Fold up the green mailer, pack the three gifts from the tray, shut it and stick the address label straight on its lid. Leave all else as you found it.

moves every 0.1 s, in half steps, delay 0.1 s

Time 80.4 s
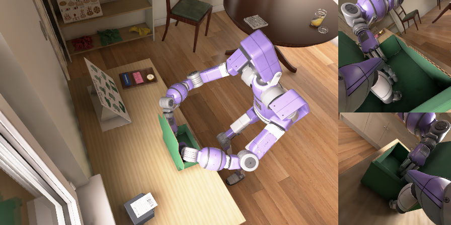C553 R514838460491600497537500407011t515536623i520561625m504562624r488562621e552796539 L531838426500600500538500407026t515474624i521433625m504433625r487432621e609793395

Lt500494499i500501500m500502500
Ri499481492m501492497r500496499 Lt501490498i500503499m500503499
hold
R501498498497500505500t503521491i498483493m500493497r501495499 L502506501t500497500i499500500m499500500
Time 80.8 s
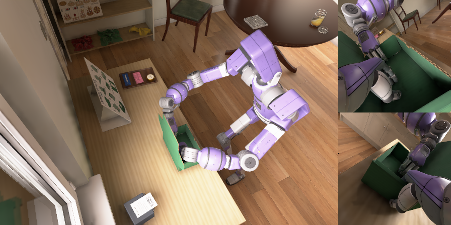C553 R514838460491600497537500407007t516539622i522560625m504561624r487561621e552796539 L531838426500600500538500407020t515470623i521436625m504434625r487432621e609793395

R503498502491500518500t502515494i498486494m500495498 L502510501t499502501i500498501
R505500503486502529500t502512495i499488495m500496498 L500512500t499504501i500497501m500498501
R507498504483502534500t502510496i500489496m500497498 L500512500t499505501i500496501
R505498503483500534500t502509497m500497499 Lt499506501m500498501
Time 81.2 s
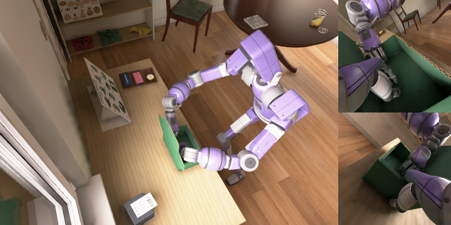C553 R515838459480598492537500407005t516539622i521559624m504560624r488560621e555798544 L531839426500600500538500407014t516466623i521438624m504435624r487432621e609793395

R505500503483500534500t501511497m500496499
R505500503482500536500t501510497i499490497m500497499r500497499e531510548
R504500505483502534500t501511497m500497499
R504502505484502533500 Lt499506502
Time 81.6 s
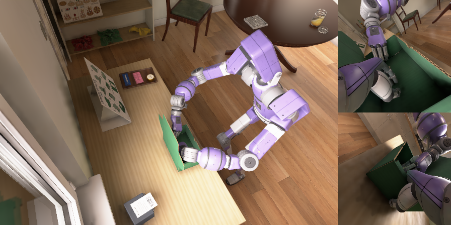C553 R515838460454586479537498407007t516538623i521558625m504559624r488559621e562801555 L530839426499600500538500407016t516467623i521437624m504435624r487432621e609793396

R502506504486502529500t500512496 Lm500498501
R504512505490500527500t499513495 Li500496501
R504518505495498523500t498514495
R504524505502498520500t499515495i500493498m500498500r500499500
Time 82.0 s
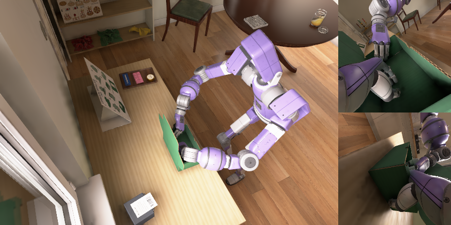C553 R515836459439575475536497407006t518536624i521556624m504558624r488558621e567803559 L530839426499600500538500407017t516467623i521436624m504435625r487432621e609793396

R504528505507496516500
R502530504508496514500i500493498m500498500
R503530502509496512500t499515494i499492497m500497499 L501512498
hold
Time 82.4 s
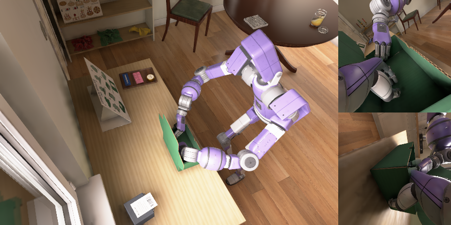C553 R515836459435573479536505407005t517537624i521557625m504558624r488558621e566804557 L530839426499600500538500407017t516467623i521436624m504435625r487432621e609793396

R502522504497498508500
R502518504492498505500
R502518504492498505500
hold
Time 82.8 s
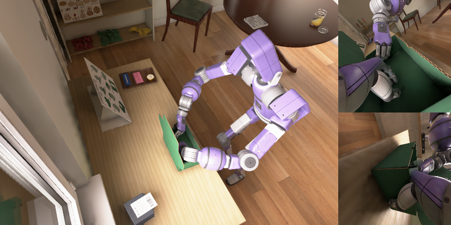C553 R515836459436573478536504407005t517537624i520557625m504557624r488558621e567804558 L530839426499600500538500407017t516467623i521436624m504435625r487432621e609793396

hold
R501518506487496506500
R501518506479496503500
R501522506487498506500
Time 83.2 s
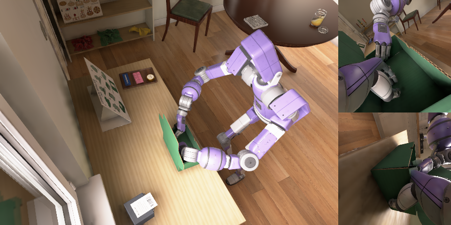C553 R515836459436572475535500406006t517536624i520556624m504557624r488558621e568804559 L531839426499600500538500407017t516467623i521436624m504434625r487432621e609793396

R501528506497496508500
R501532506505492508500
R501536506510492504500
R501538503514494504500
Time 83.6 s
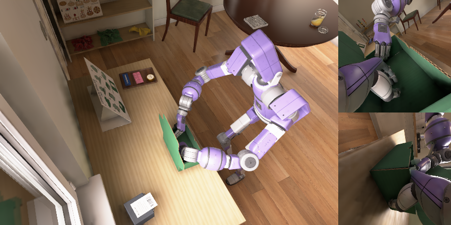C553 R515836459435573476534500406005t517536624i520555624m504557624r488558621e568804558 L531839426499600500538500407017t516467623i521435624m504434625r487432621e609793396

R501536503512496503500
R500526504501496506500
R500516504489498510500
R500514504
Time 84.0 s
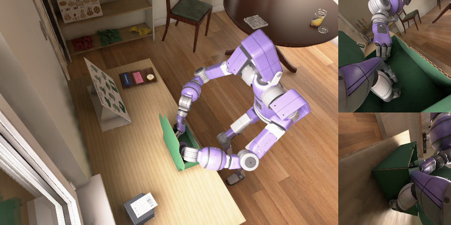C553 R515836459436575480536506407005t515537623i520556625m504557624r488558621e566804557 L531839426499600500538500407017t515467623i521435624m504434625r487432621e609793396

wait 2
Rt500508498i500496499m500499500
Rt500499500i500499500m500499500
Ri500501500m500501500r500501500
Rt500499500i500502500m500502500r500502500
